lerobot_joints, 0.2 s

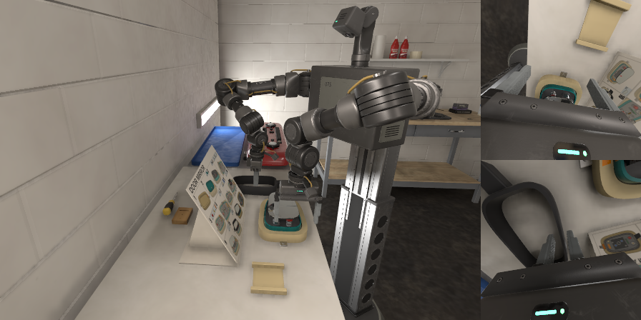R joints 86 32 -122 130 -64 -24 -143, 350 -230 73, 1 0 -100, 56 83 0, 24. L joints 99 27 -119 117 -64 -4 57, 450 200 147, 1 -1 -100, 87 -50 1, 110. Torso joints 890. Base. Camera 941 802 625, -41 -84 -35, -90 44 0
{"right_j1.pos": 86.2, "right_j2.pos": 31.9, "right_j3.pos": -122.3, "right_j4.pos": 129.6, "right_j5.pos": -64.2, "right_j6.pos": -24.1, "right_j7.pos": -143.0, "right_grip.pos": 22, "left_j1.pos": 99.2, "left_j2.pos": 26.8, "left_j3.pos": -119.2, "left_j4.pos": 116.9, "left_j5.pos": -63.7, "left_j6.pos": -3.9, "left_j7.pos": 57.4, "left_grip.pos": 100, "t1.pos": 889.8, "forward.pos": 0.0, "left.pos": 0.0, "turn_left.pos": 0.0}

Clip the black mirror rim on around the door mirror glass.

{"right_j1.pos": 85.8, "right_j2.pos": 31.4, "right_j3.pos": -122.3, "right_j4.pos": 129.2, "right_j5.pos": -64.3, "right_j6.pos": -23.9, "right_j7.pos": -143.1, "right_grip.pos": 22, "left_j1.pos": 99.3, "left_j2.pos": 27.2, "left_j3.pos": -119.3, "left_j4.pos": 116.8, "left_j5.pos": -63.8, "left_j6.pos": -3.8, "left_j7.pos": 57.0, "left_grip.pos": 100, "t1.pos": 889.9, "forward.pos": 0.0, "left.pos": 0.0, "turn_left.pos": 0.0}
